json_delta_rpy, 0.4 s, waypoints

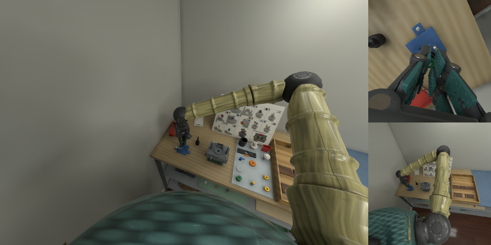R 599 39 998, 0 -1 -100, -34 94 -1, 9. Base. Head 3 46. Camera 131 4 1658, 69 3 -72, 5 -100 0

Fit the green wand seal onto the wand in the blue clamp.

{"arm": {"position": {"x": 0.7, "y": -0.2, "z": -6.8}, "grip": 0.00}, "base": {"forward": 0.1, "left": 0.0, "turn_left": 0.0}}
